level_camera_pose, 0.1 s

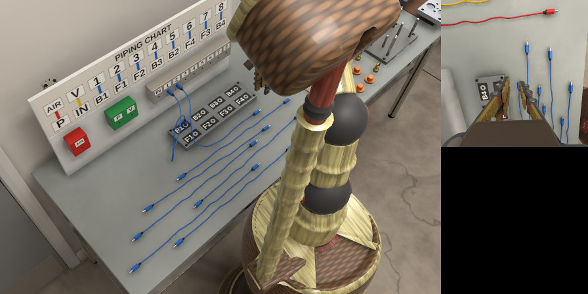R 185 1176 1067, 3 100 2, 64 0 -77, 23. Base. Camera 1287, 2 83 56, 100 -2 0
R546794517503600502564500423023 B500500500

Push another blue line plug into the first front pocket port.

R550798518503600503564500423023
